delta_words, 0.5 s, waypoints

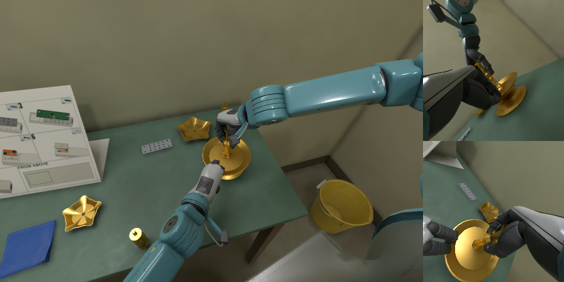R 47 454 398, 0 100 0, -54 0 84, 21, tips 12 25 124, 24 61 125, 3 61 125. L 22 512 319, 22 75 63, -25 67 -70, 0, tips 14 -42 123, 21 -51 125, 4 -50 125. Base. Head -28 49. Camera 573, 0 75 66, 100 0 0

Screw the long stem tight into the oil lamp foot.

R left 1 up 1 cw 60 close 15t509529490i497480491m501490496 L right 0t502498499i500504499m499501499 B500500500
